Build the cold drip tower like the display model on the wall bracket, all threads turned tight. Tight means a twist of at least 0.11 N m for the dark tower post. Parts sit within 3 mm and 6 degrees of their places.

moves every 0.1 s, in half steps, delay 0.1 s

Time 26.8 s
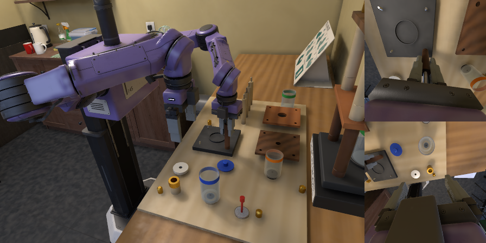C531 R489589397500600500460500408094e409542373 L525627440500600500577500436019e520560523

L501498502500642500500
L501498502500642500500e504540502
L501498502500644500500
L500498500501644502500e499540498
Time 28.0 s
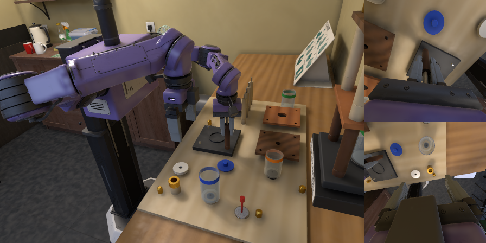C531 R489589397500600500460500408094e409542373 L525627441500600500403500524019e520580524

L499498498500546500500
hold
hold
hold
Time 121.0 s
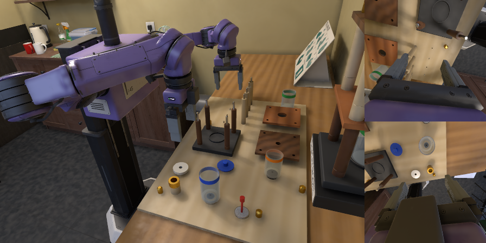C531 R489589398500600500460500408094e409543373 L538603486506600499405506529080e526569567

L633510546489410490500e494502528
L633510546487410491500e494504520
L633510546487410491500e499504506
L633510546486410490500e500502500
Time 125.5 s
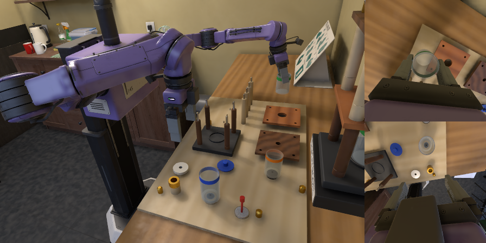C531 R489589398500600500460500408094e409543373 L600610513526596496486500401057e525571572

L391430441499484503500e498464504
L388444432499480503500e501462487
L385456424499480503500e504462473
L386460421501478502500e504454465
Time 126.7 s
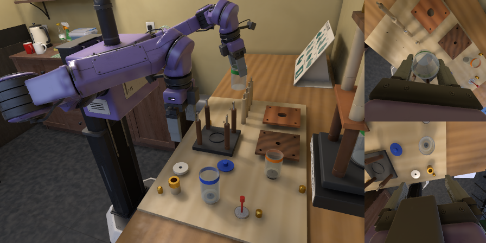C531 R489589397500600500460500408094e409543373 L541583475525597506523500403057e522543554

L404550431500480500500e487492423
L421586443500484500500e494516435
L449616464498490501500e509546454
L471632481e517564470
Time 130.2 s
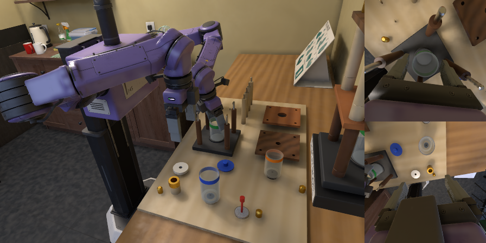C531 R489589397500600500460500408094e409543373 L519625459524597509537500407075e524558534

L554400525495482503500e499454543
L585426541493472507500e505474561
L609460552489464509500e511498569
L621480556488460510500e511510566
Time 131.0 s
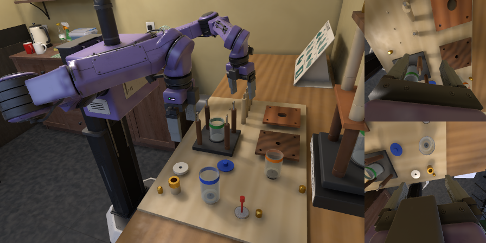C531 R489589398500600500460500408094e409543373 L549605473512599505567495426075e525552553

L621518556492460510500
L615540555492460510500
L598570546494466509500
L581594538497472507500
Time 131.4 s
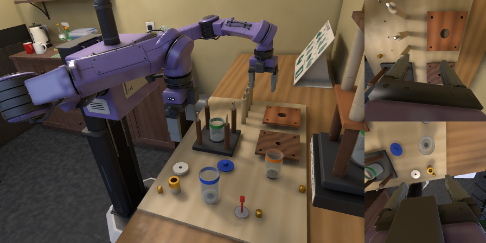C531 R489589398500600500460500408094e409543373 L571608484504600502585498447075e526557555

L554616525498482504500e506558484
L533624515498488501500e506564487
L513612506
L504586500
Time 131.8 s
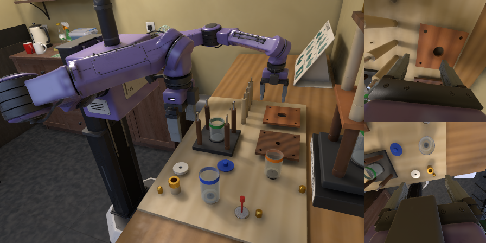C531 R489589397500600500460500408094e409543373 L582626490500600500591500459075e527566553

L499548498
L499520498
hold
hold
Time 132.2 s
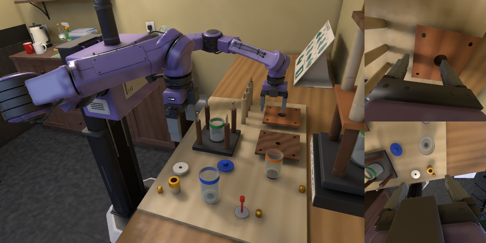C531 R489589397500600500460500408094e409543373 L583638490500600500592500460075e527571552

L498516501
L498532501501498502500
L498544501
L500540500
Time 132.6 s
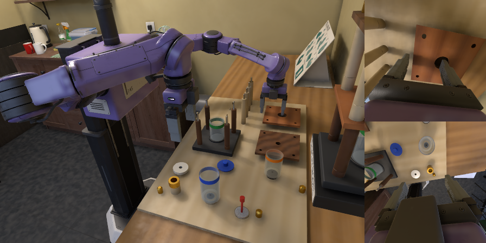C531 R489589398500600500460500408094e409543373 L583641490500600500592500460075e527572551

L500526500
hold
L498502501
hold
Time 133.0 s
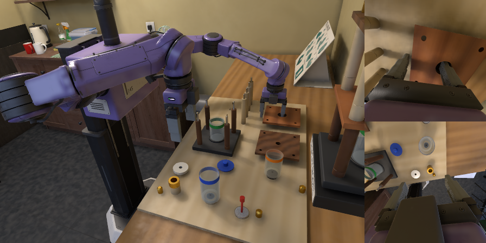C531 R489589397500600500460500408094e409543373 L583646490500600500592501461075e527574550

hold
L500500500500500500460
L500500500500500500460
L500500500500500500460
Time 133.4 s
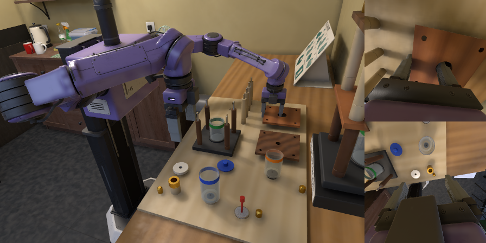C531 R489589397500600500460500408094e409543373 L583646490500600500592501461060e527574550

L500500500500500500490
L500496500500500500490
L500474500500500500490
L500442500e500478512
L500402500e502462515
L497372499e500446512
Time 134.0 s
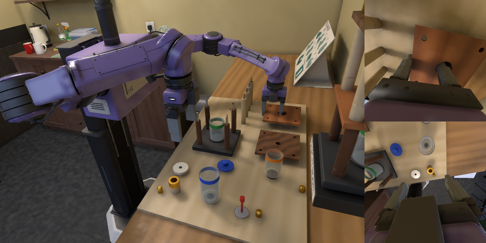C531 R489589397500600500460500408094e409543373 L583642490499600501592501461060e527573551

L494356499e498438508
L484354494e494436509
L460366485
L429384474
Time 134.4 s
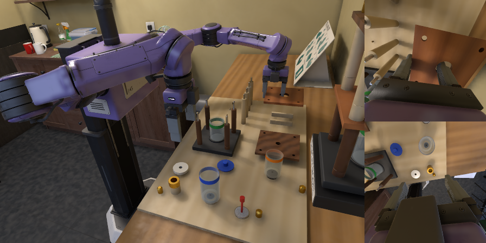C531 R489589397500600500460500408094e409543373 L582618490500600500592500461060e527563553

L398418466
L376452458e490460525
L364482454e493476519
L360498452e495484508
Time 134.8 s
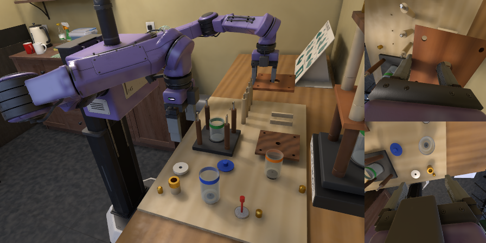C531 R489589397500600500460500408094e409543373 L566602484500600500592500461060e525552557

L359504450
L357506451
L357506451
L357506451e494478464
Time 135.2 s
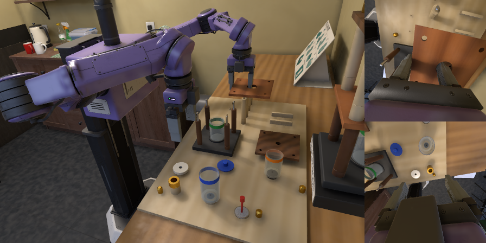C531 R489589397500600500460500408094e409543373 L541602475500600500592500461060e524549557

L359506450e492480453
L366510453498502501500e491482449
L396524464e494492457
L433536476e498506468
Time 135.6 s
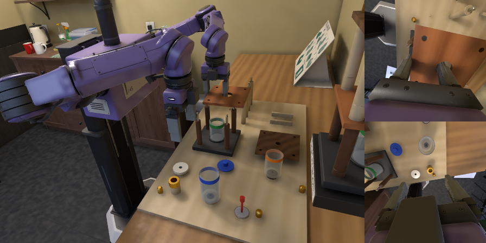C531 R489589397500600500460500408094e409543373 L517603466500600501592500460060e523544549

L467532490e503512482
hold
hold
L500500500
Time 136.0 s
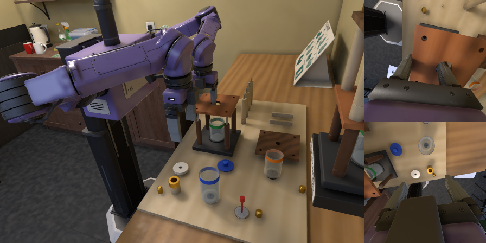C531 R489589397500600500460500408094e409543373 L508608463500600500592500460060e523545545

hold
hold
hold
L500500500501498497500
L500502500
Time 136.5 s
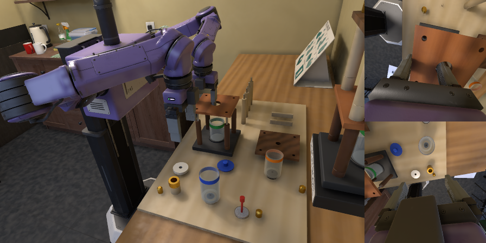C531 R489589397500600500460500408094e409543373 L508608463500600500592500460060e523546545

L499504498
L500506500
L500510500
L500512500
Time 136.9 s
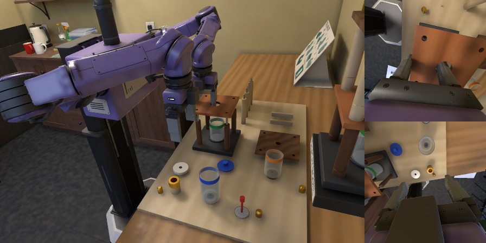C531 R489589397500600500460500408094e409543373 L508609462501600500592500461060e523545545

L500512500
L500512500
L500512500
L500512500
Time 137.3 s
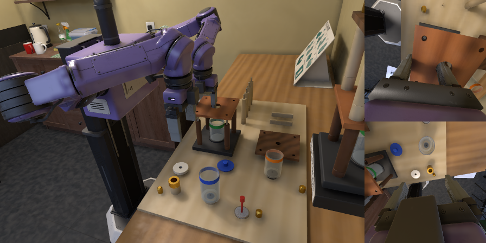C531 R489589397500600500460500408094e409543373 L508611462501600500592500461060e523546544

L500512500
L500512500
L500512500
L498512501
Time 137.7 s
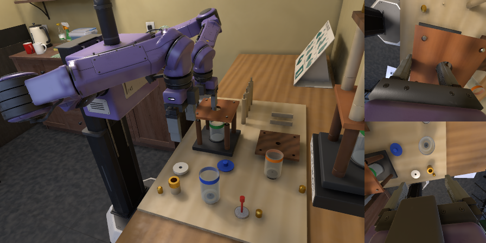C531 R489589397500600500460500408094e409543373 L508614462501600500592500461060e523548544

L498512501
L501512502
L501512502e504514502
L500512500
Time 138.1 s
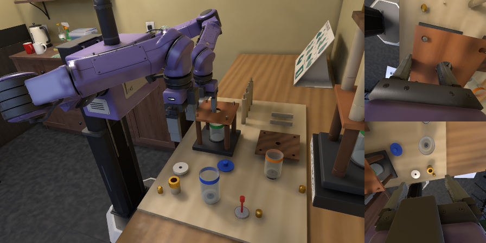C531 R489589397500600500460500408094e409543373 L508616462501600500592500461060e523549544

L500510500
L500506500
hold
hold
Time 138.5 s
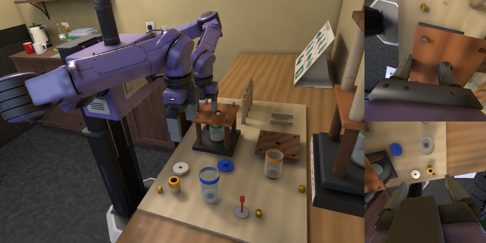C531 R489589397500600500460500408094e409543373 L508618462500600500592500461060e524551544

R523510502499500498480 L500502500500500500513
R547522503497500495500
R583538507497500492500
R606550511495500489500 L501496502
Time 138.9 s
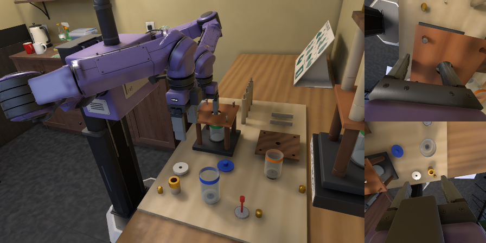C531 R492591398501600499460500408074e412542373 L508618462500600500592500461073e524551544

R623558511494500487500 L500472500
R628560511493500485500 L503444505
R628560511493500485500e599520529 L516416525e492462536
R628560511495500484500e597530533 L533408555e493464566
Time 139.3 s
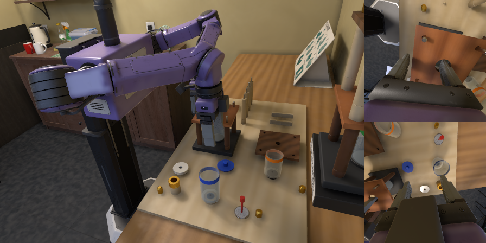C531 R513601400507600496460500409074e428542377 L508614463500600500592500461073e523548544

R629560513495498484500e597536540 L551424588e496478598
R630560514492498484500e595538549 L566446612e493494619
R629558513492500484500e594544554 L575464625e488508626
R623556511493500485500 L577470629e480514624
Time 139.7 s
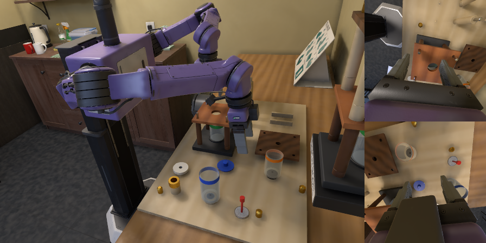C531 R535612402515599493460500408074e446548385 L516600476501600500592499461073e522543560

R602546508496500486500 L576470630e472518620
R575536507 L576470630e466522610
R543518504497500492500 L574470628e462526600
L572470625
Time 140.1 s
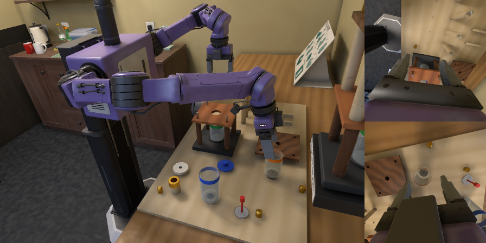C531 R555621404522597491460500408074e460556395 L530594499500600499592499461073e517547582

R504500500 L562476605
L549482580
L529490546503500501500
hold
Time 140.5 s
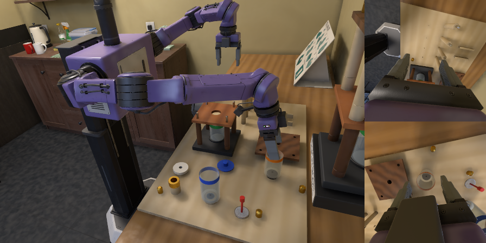C531 R557621405524597490460500408074e462557397 L541590519500600499592499461073e510551596

hold
hold
L498500501
R500504500
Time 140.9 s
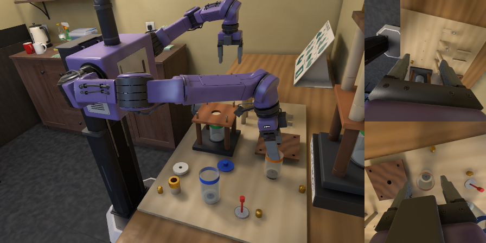C531 R557621405524597490460500408074e462557397 L542589521500600500592500461073e510551597

R501522502
R499544503
R499558503
R498558501
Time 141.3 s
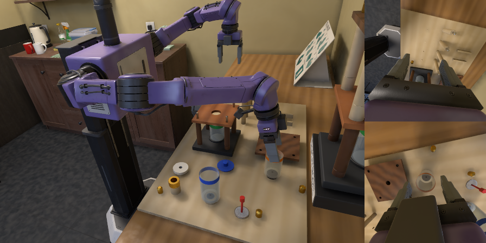C531 R557625405524597490460500408074e462558397 L542589521500600500592500461073e510551597

R500540500
R500518500 L500500500
hold
hold
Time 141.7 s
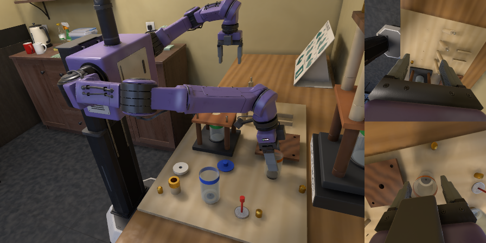C531 R557633405524597490460500408074e463561398 L542589521500600500592500461073e510551597

R498500501500500500473
hold
hold
hold
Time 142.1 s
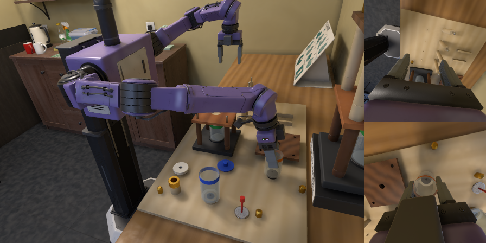C531 R557633405524597490460500408051e463561397 L542589521500600500592500461073e510551597

R500496500
R500474500500500500495
R500444500e493476497
R496404505e487460494
R490376514e483446496
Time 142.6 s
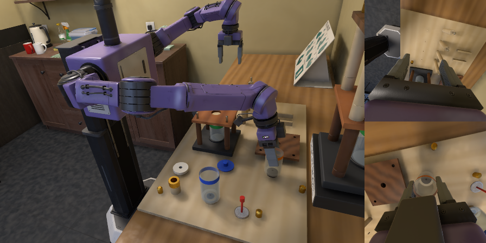C531 R557629405524597490460500408051e462559397 L543589521500600500592500461073e510551597

R477366531e479434497
R466372550e473430498
R449388573e467428497
R437406587e466432498
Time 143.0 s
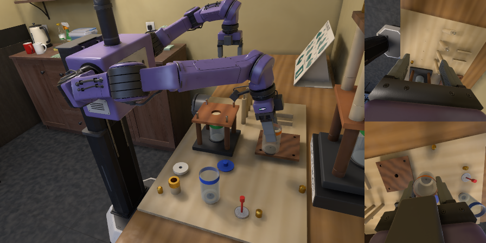C531 R554607410524596490460500408051e458548396 L542589521500600500592500461073e510551597

R429424600e465436501
R424438608e468442506
R422444612e471442514
R418448614501498502500e475444521
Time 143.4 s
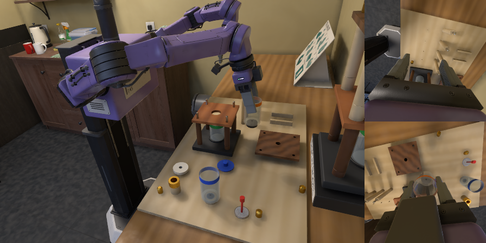C531 R542592426524596489460500408051e452537396 L542589521500600500592500461073e510551597

R418454614e477446527
R418468614e482450531
R428510603e494468528
R441552585e508488521
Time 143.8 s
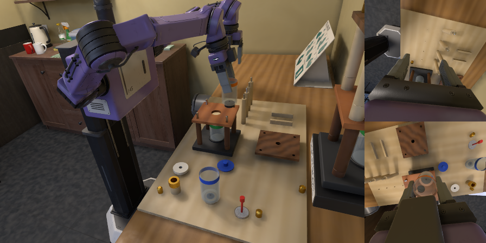C531 R525583449524596490461500408051e447525401 L542589521500600500592500461073e510551597

R462578552e518508510
R481574526e518516503
R493548507
R497522499500500500500
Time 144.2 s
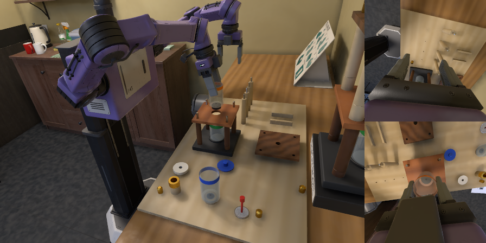C531 R519594458524597490461500408051e449526403 L542589522500600500592500461073e510551597

hold
R500498500
hold
hold
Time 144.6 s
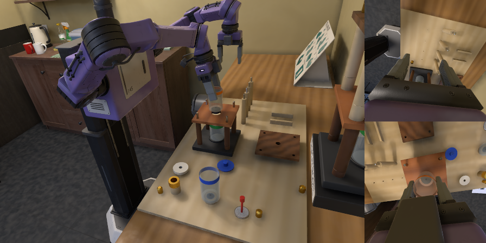C531 R518597458524597490461500408051e450527402 L542589521500600500592500461073e510551597

hold
hold
R501500502501500502500
R501502502
R501504502
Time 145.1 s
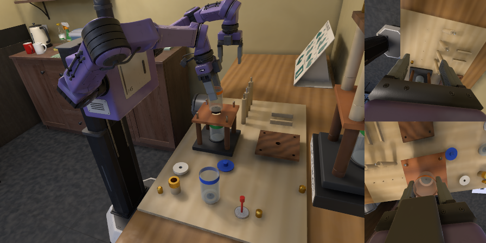C531 R519597458524597490461500408051e450527403 L542589521500600500592500461073e510551597

R500506500
R498508501
R498510501
R500510500
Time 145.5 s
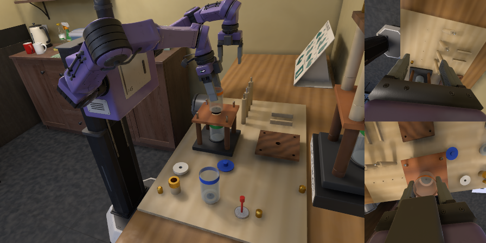C531 R519598458523597490461500408051e451527403 L542589521500600500592500461073e510551597

R500510500
R500510500
R498510501
R500510500
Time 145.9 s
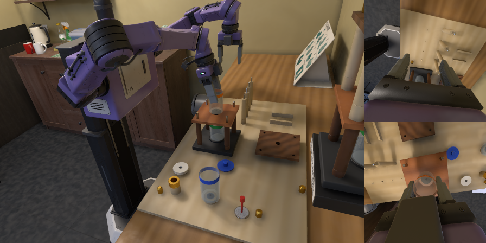C531 R519600458523597490461500408051e451528403 L542589521500600500592500461073e510551597

R500508500
hold
hold
R500502500501500502515
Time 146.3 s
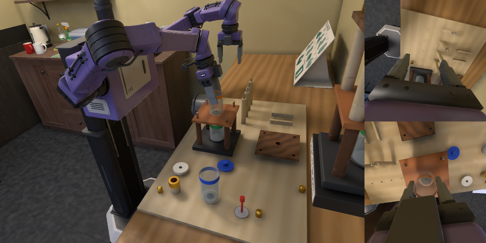C531 R519601458523597490461500408051e451528403 L542589521500600500592500461073e510551597

hold
hold
hold
R499496498
R499474498e493494497
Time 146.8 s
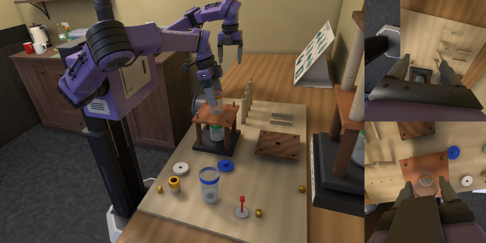C531 R519601458522597491461500408066e452529403 L542589521500600500592500461073e510551597

R497446499e486484500
R490410504e474470504
R478388510e463458509
R452384510e450452503
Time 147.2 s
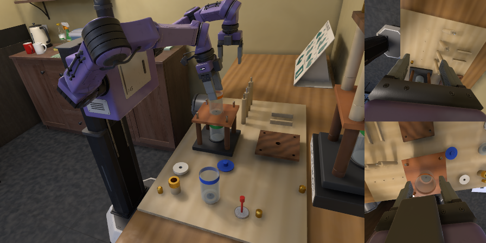C531 R518593458523597491461500408066e449526403 L542589521500600500592500461073e510551597

R433402502501500502500e440458491
R445454459502500506500e446488463
R474506410504500510500e457524440
R503546377505502511500e471548428
